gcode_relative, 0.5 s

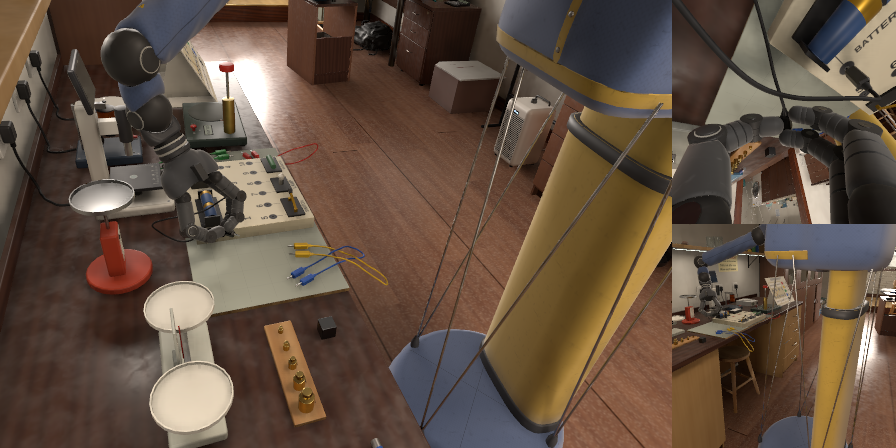R 716 -45 836, -44 25 -86, -74 -64 20, 0, tips 0 -12 158, 15 15 161, -15 5 157. Base. Camera 733 731 1431, -24 -77 -59, -97 23 9

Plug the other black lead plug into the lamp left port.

G91 G1 X-19.9 Y-34.3 Z63.3 A0.0 B0.1 C-35.3 S0.0
M100 (thumb) 0.0 6.4 -3.0
M100 (index) 0.0 -7.3 -3.2
M100 (middle) 0.0 -4.6 -1.9
